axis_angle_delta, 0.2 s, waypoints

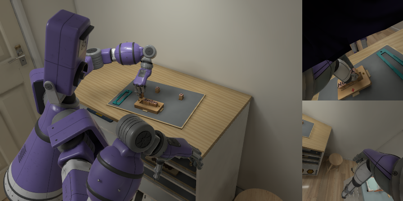R 292 -451 329, 0 0 -100, 100 0 0, 96, tips 15 -12 123, 21 106 124, 4 106 125, -13 107 122. L 464 251 83, 0 0 -100, 80 60 1, 7, tips 15 -31 124, 15 -61 125, 7 -45 63, -10 -43 55. Base. Camera 52 -919 961, 30 74 -60, 90 -42 -7

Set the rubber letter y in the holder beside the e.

right position: 0.0 0.0 0.0
left position: -0.1 0.0 -0.1; rotation: 0.18 0.09 -0.98 1.4; gripper: 0.0; thumb: 0.2 -1.7 -0.6; index: 0.4 1.7 -0.6; middle: 0.0 0.0 0.0; ring: 0.0 0.1 0.1
